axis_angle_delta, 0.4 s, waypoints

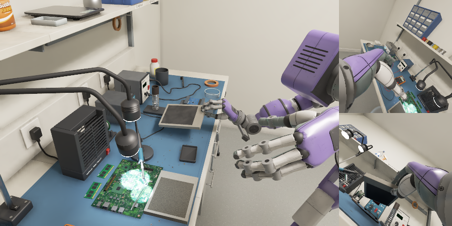R 220 -523 100, 80 -58 -15, 24 7 97, 9, tips 15 35 124, 23 59 125, 6 59 125, -10 42 56. L 502 -25 378, 39 -79 -46, -89 -46 3, 96, tips 15 12 123, 21 -106 124, 4 -106 125, -13 -107 122. Camera 797 209 629, -42 -75 -51, -88 48 1

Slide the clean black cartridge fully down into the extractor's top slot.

right position: 12.4 -3.8 10.4; rotation: 0.16 0.97 -0.17 22.4; gripper: 0.0; thumb: 0.2 1.6 -0.5; index: -0.1 -0.9 -0.3; middle: 0.0 -0.7 -0.3; ring: 0.0 0.0 0.0
left position: 0.0 0.0 0.0
